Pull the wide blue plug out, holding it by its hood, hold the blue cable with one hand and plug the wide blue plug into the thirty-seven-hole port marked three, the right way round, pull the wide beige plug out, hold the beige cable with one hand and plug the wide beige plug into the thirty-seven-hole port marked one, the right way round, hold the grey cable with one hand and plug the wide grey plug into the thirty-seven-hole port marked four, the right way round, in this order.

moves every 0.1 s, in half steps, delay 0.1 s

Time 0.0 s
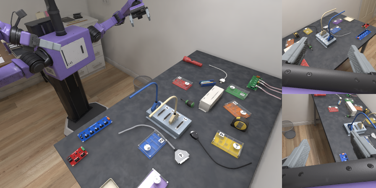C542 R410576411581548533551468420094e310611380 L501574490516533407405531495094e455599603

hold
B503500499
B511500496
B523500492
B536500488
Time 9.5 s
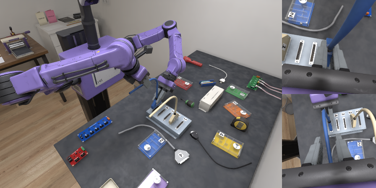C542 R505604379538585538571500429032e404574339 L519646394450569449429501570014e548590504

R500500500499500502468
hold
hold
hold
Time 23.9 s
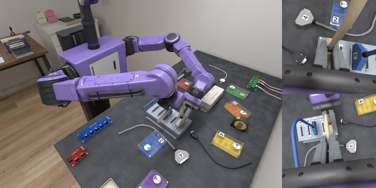C542 R534612354538585538571500429008e432581343 L547651366450569449429501571014e549599472

L499536497
R504506498 L499540497
R505506496 L499544497
L499548497
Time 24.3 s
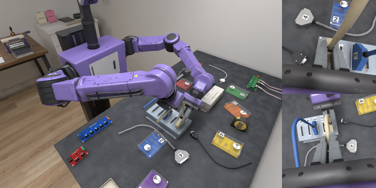C542 R534612354538585537570500429008e431581343 L547652366450569449429501570014e549599472

L499552497
R506504494 L505504496500500500500
L502506497503500499500
hold
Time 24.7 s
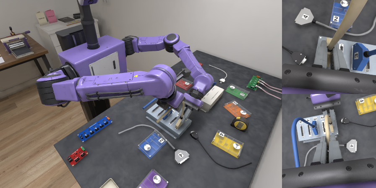C542 R534613354538585537570500429008e432581343 L547652366450569448429501570014e549600472

R504502498
R500500500
hold
hold
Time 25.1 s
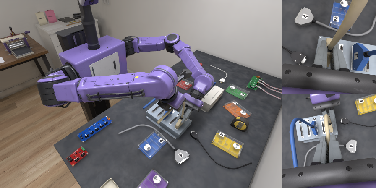C542 R534613353538585538570500429008e431581343 L548652366449569449429500570014e549600472

L498502499504502498500
L498496499503502499500
L498494499
L498492499501502498500
hold
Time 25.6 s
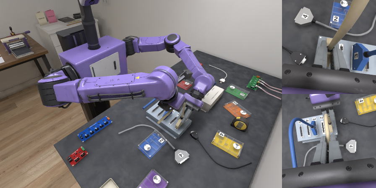C542 R534613353538585538570500429008e431581343 L548652366448569450429499571014e549600472

hold
L499498502500500500500
hold
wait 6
R499500502500500500522 L499498502500500500516
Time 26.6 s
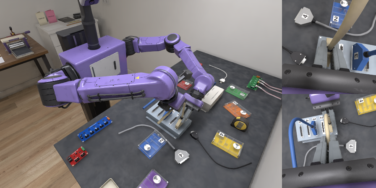C542 R534613353538585538570500429008e431581343 L548652366449569450429499571014e549599472

hold
L500500500
L500502500
hold
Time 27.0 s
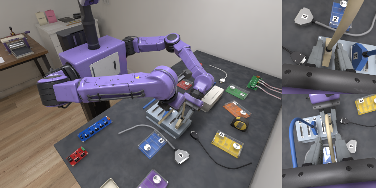C542 R534613353538585538570500429030e431581343 L547652366449569449429499571030e549599472

R496490495 L502494504
R488474489 L508484507501500498500
R477450484500502500500 L514474515
R465432485500506500500 L520466521
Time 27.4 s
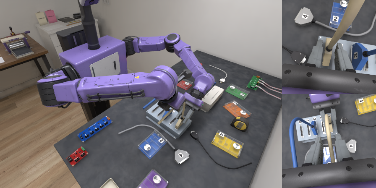C542 R534611352538585538570500429030e431580343 L548651366449570450429499571030e549598472

R449428508500518500500 L525460528
R434438543500532500500 L527456534
R422460575500542500500 L518454540
R416482595500548500500 L506452550498502499500
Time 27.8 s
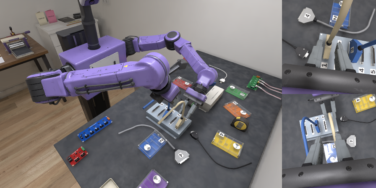C542 R527602353541585535565500424030e424576342 L552646370449570450429499570030e549597475

R416508602500548500500 L486456557
R419532601500550500500 L473460563
R427556596500550500500 L461464565
R433574589502550501500 L455464566
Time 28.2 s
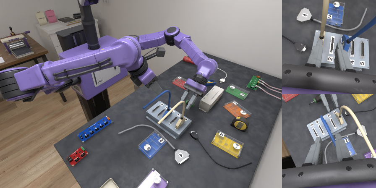C542 R512602370550584520538499408030e403571341 L550638380449570449429500571030e550592488

R444590578502550501500 L452464567500500500500
R452602567502550501500 L452466567500500500508
R463612557502550501500e502468524 L452468567
R468620551502552501500e524464530 L449468565500502500512
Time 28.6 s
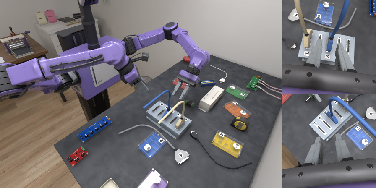C542 R504614381553584507515499401030e399569342 L544633389450570449429501571038e549590498

R474626545500552500500 L445470561
R474630541500552500500 L437474554500502500511e483494562
R475630539500550500500 L430480543
R474628538501550498500 L423488530502500501513
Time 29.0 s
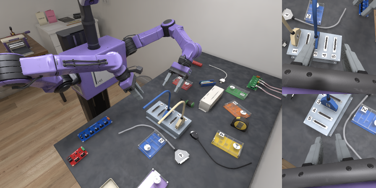C542 R499637390553584490483499402030e408562349 L534627400450570449429501571061e546589512

R468620539501550498500 L425494519
R464608539501546498500 L433498512500500500506
R464584535501538498500 L448500507
R467560530501530498500 L460500505
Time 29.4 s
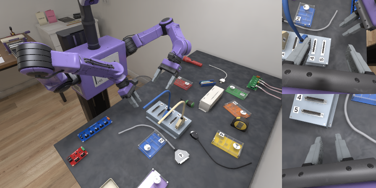C542 R495654395549584478460499409030e422560356 L523626403450570449429501571080e545589515

R476534521 L476500502
R487516511500510500500 L486500501
hold
hold
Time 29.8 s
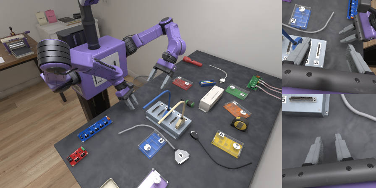C542 R491662399547584471448500415030e431561361 L518626404450570449429501571080e545589516

hold
R511494493500494500500
R526486483500488500500
R547474467502478501500
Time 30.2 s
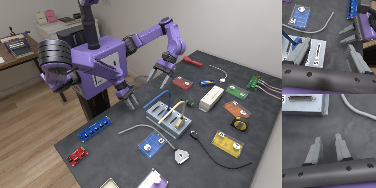C542 R491662399547584472449500414030e431561360 L518626404450570449429501571080e545589516

R563464455502470501500
R573454445501460503500
R574446439502456501500
R561442438502452501500
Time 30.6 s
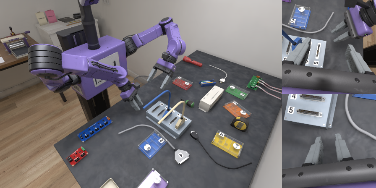C542 R501656392550585480464500407030e423563353 L518626404450570449429501571080e545589516

R539444439500452500500
R500470444500452500500
R466502451499452497500e411536449
R449542452499452497500
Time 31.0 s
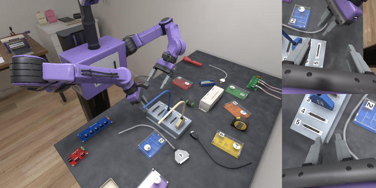C542 R506648382552585495490500401030e410568344 L518626404450570449429501571080e545589516

R450566451499452497500
R445570448500452500500
R435558449500454500500
R420538454500456500500
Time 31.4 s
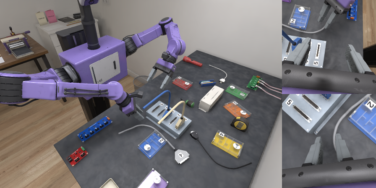C542 R498658374553584509517500401030e397578336 L518626404450570449429501571080e545589516

R413524462501460498500
R425512471501468498500
R442506481500476500500
R467502490500486500500
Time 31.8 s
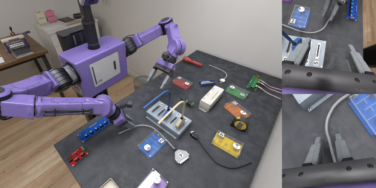C542 R486662368551584520536500407030e383587334 L518626404450570449429501571080e545589516

R484500496499492502500
R496500500
hold
hold
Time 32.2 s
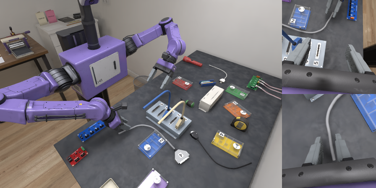C542 R482662367550584523542500409030e377590334 L518626404450570449429501571080e545589516

R513502505500502500500
R528506511
R546512520500504500500
R558516524500504500500
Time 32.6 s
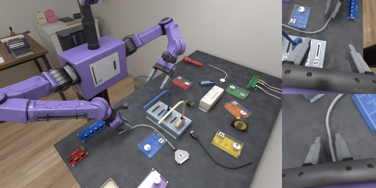C542 R484663368550584522541500409030e382588334 L518626404450570449429501571080e545589516

R555524525500504500500
R544528520500504500500
R528530516
R516528509
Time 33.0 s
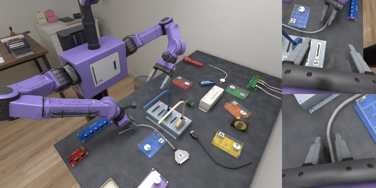C542 R492666371549584521539500408030e393585333 L518626404450570449429501571080e545589516

R507520504
hold
hold
hold
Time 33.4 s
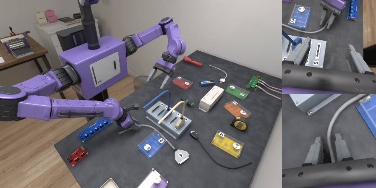C542 R494670372550584521539500408030e398585333 L518626404450570449429501571080e545589516

hold
R500500500500500500470
hold
hold
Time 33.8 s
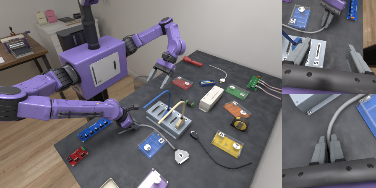C542 R494670372550584521539500408008e397585333 L518626404450570449429501571080e545589516

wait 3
R498478499501500498500
R499452497
R500420493500502496500
R499398486
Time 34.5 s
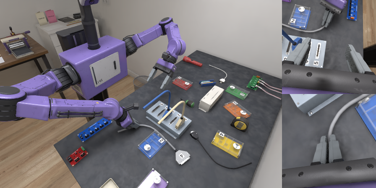C542 R494666372551584521539500408008e394584333 L518626404450570449429501571080e545589516

R498386471500504496500
R495382456502504497500
R494386434503506495500
R493394415503506495500
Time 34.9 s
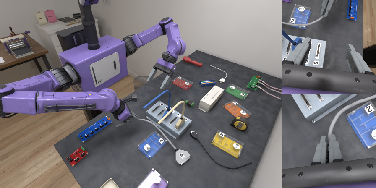C542 R494650368553583520537499407008e387583335 L518626404450570449429501571080e545589516

R494406398503508495500
R496414387502510497500
R500420380503510495500
R504420376501510494500
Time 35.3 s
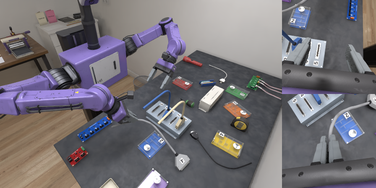C542 R492633351556581519533500405008e377586336 L518626404450570449429501571080e545589516

R510422377502510492500
R516424383502510492500
R524430394503510490500
R533432406502508488500
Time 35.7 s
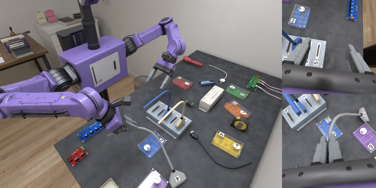C542 R494620332560578518528501404008e379585336 L518626404450570449429501571080e545589516

R543442421501506487500
R551448435502502485500
R556458451502500485500
R556464463503496486500
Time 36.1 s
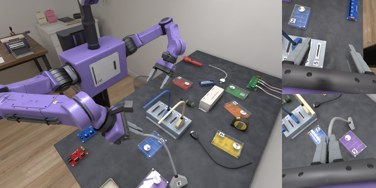C542 R501610319566573517525500403008e387583335 L518626404450570449429501571080e545589516

R549470475502496488500
R540474482503494490500
R526476487501492494500
R510478490499492497500
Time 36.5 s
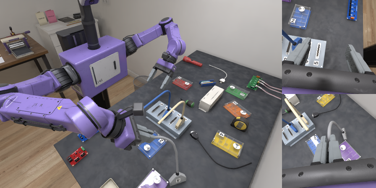C542 R508606315569569520527500404008e393582334 L518626404450570449429501571080e545589516

R492474493500490500500
R475470495499490502500
R460460498498490503500
R447452500497488505500
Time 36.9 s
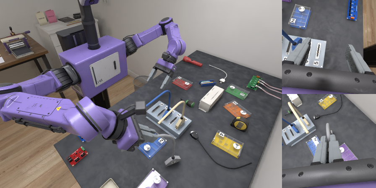C542 R508602313569569524532500405008e396582334 L518626404450570449429501571080e545589516

R434442506498488508500
R427438511498486508500
R420436519498484508500
R419438530498482508500
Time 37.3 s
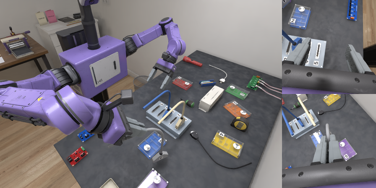C542 R497593314564572527539500408008e390579336 L518626404450570449429501571080e545589516

R421446545497480510500
R425454559497480510500
R435466573494480510500e461484519
R446474587494478510500
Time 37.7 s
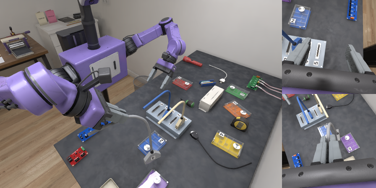C542 R485584321558575532549500413008e384577339 L518626404450570449429501571080e545589516

R459482601494478510500
R471488610495478509500
R488490618496480507500
R503492624497482505500
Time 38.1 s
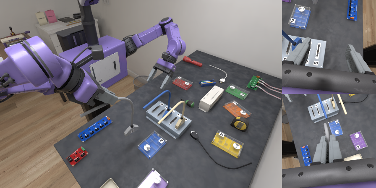C542 R479581334551579535557499418008e380575341 L518626404450570449429501571080e545589516

R520494627497482505500
R532498629498484503500
R545502627499486502500
R555508621501488503500
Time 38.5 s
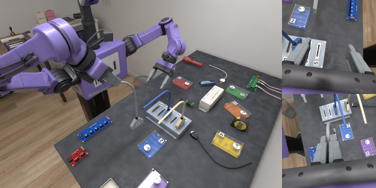C542 R480580354545581538565499424008e381572343 L518626404450570449429501571080e545589516

R559512610500490500500
R559514598500492500500
R550514577
R537510556
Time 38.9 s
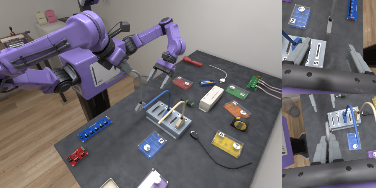C542 R489582373541582540570500428008e389567345 L518626404450570449429501571080e545589516

R523506532
hold
hold
R500500500500498500500
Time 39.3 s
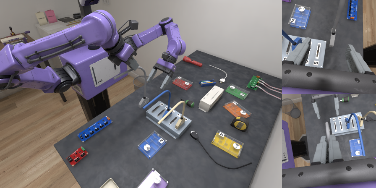C542 R494583380541582540570499429008e393565346 L518626404450570449429501571080e545589516

hold
hold
hold
hold
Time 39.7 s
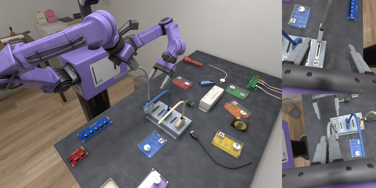C542 R494583380541582540571499430008e393565346 L518626404450570449429501571080e545589516

hold
hold
hold
hold
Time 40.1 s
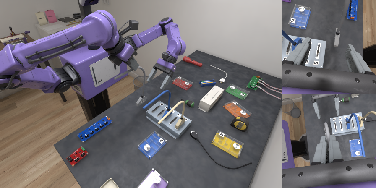C542 R494583380541582540571499430008e393565346 L518626404450570449429501571080e545589516

hold
hold
hold
hold
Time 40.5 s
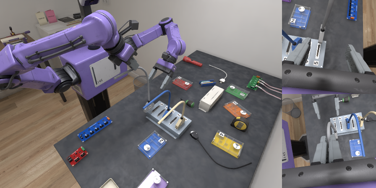C542 R494583380541582540571499430008e393565346 L518626404450570449429501571080e545589516

hold
hold
hold
hold
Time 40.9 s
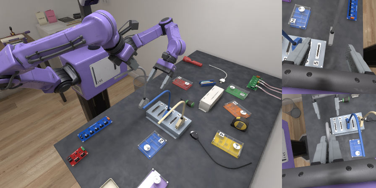C542 R494583380541582540571499430008e393565346 L518626404450570449429501571080e545589516

hold
hold
hold
hold
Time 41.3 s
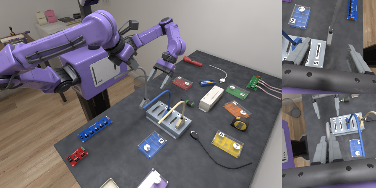C542 R494583380541582540571499430008e393565346 L518626404450570449429501571080e545589516

hold
hold
hold
hold
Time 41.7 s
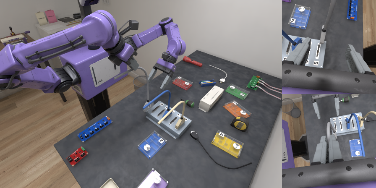C542 R494583380541582540571499430008e393565346 L518626404450570449429501571080e545589516

hold
hold
hold
hold
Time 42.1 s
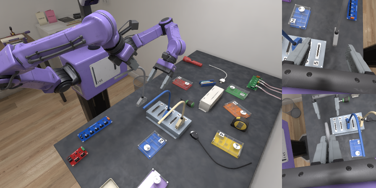C542 R494583380541582540571499430008e393565346 L518626404450570449429501571080e545589516

hold
hold
hold
hold
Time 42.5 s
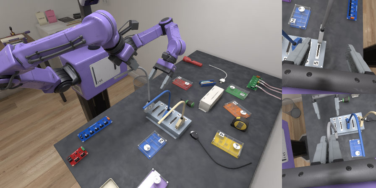C542 R494583380541582540571499430008e393565346 L518626404450570449429501571080e545589516

hold
hold
hold
hold
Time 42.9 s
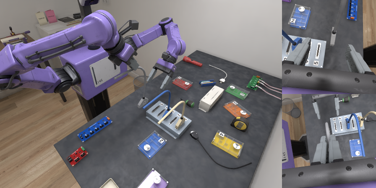C542 R494583380541582540571499430008e393565346 L518626404450570449429501571080e545589516

hold
hold
hold
hold
